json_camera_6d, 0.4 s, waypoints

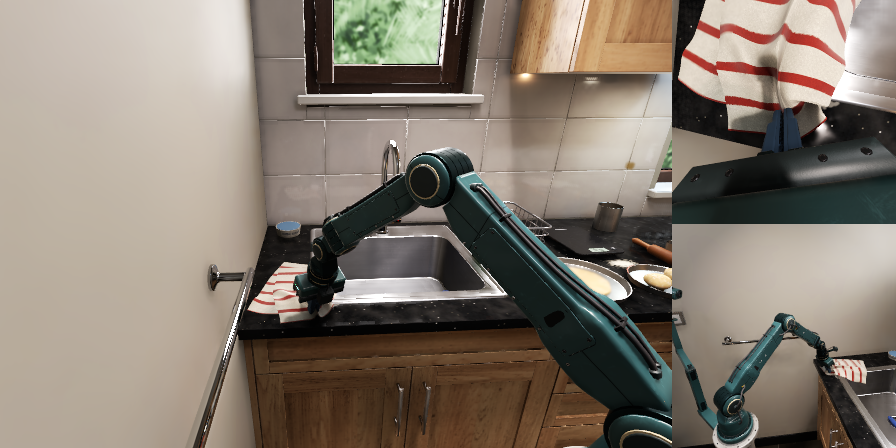R -56 208 892, -18 73 66, 89 -17 43, 3. Camera 1404, 0 -93 -38
{"arm": {"position": [-0.056, 0.208, 0.892], "rotation": [-0.425, -0.663, 0.616, 0.887, -0.168, 0.431], "gripper": 0.003}}

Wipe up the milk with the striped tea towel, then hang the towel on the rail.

{"arm": {"position": [-0.045, 0.211, 0.892], "rotation": [-0.426, -0.658, 0.621, 0.887, -0.171, 0.429], "gripper": 0.000}}
